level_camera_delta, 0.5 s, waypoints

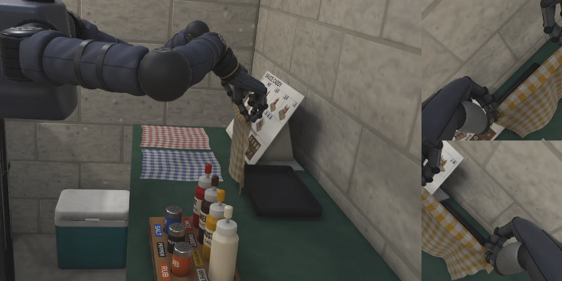R 131 334 1176, 12 99 5, 93 -13 34, 0, tips 16 44 122, 23 56 125, 6 56 124, -10 43 56, -22 42 51. L 102 335 1377, 13 99 -1, -99 13 7, 0, tips 17 -45 122, 21 -59 125, 4 -57 125, -13 -54 121, -28 -56 109. Base. Camera 605, 3 33 94, 100 -9 0

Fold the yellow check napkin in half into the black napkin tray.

R534519509499501502500t501512495i498493497m500494497r500500500l500500500 L534519513500499502500t501486493i499510496m500505498r500500500l500500500 B500500500
